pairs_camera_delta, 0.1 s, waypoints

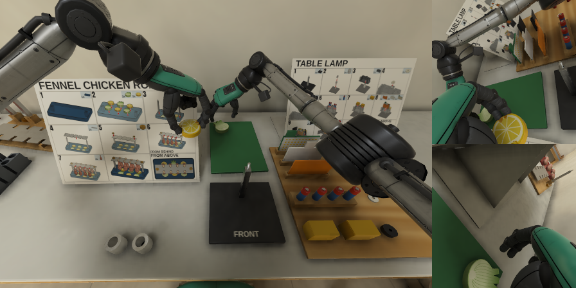R 26 -108 604, -5 51 86, -98 13 -14, 70, tips 15 4 124, 24 89 125, 7 89 126, -10 40 66, -22 39 60. L -59 -44 356, 1 71 71, -87 36 -35, 41, tips 15 -18 124, 24 -74 126, 6 -74 126, -9 -41 64, -21 -39 58. Base. Head 0 34. Camera 428, 0 -71 -71

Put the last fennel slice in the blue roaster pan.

R: position x=+1 y=+16 z=+16 rotation rx=+0.5 ry=+0.0 rz=+0.2 grip=+1 thumb thumb_x=+0 thumb_y=+0 thumb_z=+0 index index_x=+0 index_y=+0 index_z=+0 middle middle_x=+0 middle_y=+0 middle_z=+0 ring ring_x=+0 ring_y=-1 ring_z=-1 little little_x=+0 little_y=+0 little_z=+0 | L: position x=+0 y=+0 z=+0 rotation rx=-0.1 ry=-0.4 rz=-0.1 grip=-16 thumb thumb_x=+0 thumb_y=-4 thumb_z=+0 index index_x=+0 index_y=+2 index_z=+0 middle middle_x=+0 middle_y=+2 middle_z=-1 little little_x=+0 little_y=+0 little_z=+0 | base forward=+0 left=+0 turn_left=+0.0 | head pan=-0.1 tilt=+0.0
